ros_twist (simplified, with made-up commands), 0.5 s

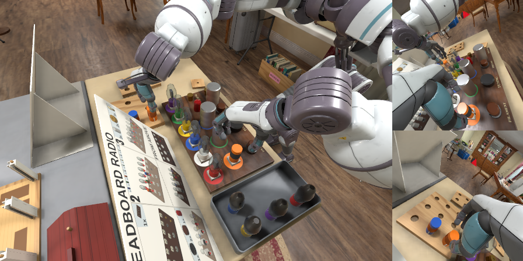R 914 91 105, 0 0 -100, 22 -97 0, 41, tips 21 27 153, 30 89 155, 6 89 155. L 700 353 133, -1 0 -100, -54 84 0, 64, tips 21 -16 153, 30 -100 154, 6 -100 155. Camera 921 612 562, -21 -59 -78, -95 33 1

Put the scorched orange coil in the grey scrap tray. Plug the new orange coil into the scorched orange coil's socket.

right_twist: {linear: {x: 0.000, y: 0.000, z: 0.000}, angular: {x: 0.00, y: 0.00, z: 0.00}}
right_gripper: {position: 0.041}
right_thumb: {thumb_x: 0.000, thumb_y: 0.000, thumb_z: 0.000}
right_index: {index_x: 0.000, index_y: 0.000, index_z: 0.000}
right_middle: {middle_x: 0.000, middle_y: 0.000, middle_z: 0.000}
left_twist: {linear: {x: 0.000, y: 0.009, z: -0.007}, angular: {x: 0.00, y: -0.01, z: -0.02}}
left_gripper: {position: 0.064}
left_thumb: {thumb_x: 0.000, thumb_y: 0.000, thumb_z: 0.000}
left_index: {index_x: 0.000, index_y: 0.000, index_z: 0.000}
left_middle: {middle_x: 0.000, middle_y: 0.000, middle_z: 0.000}
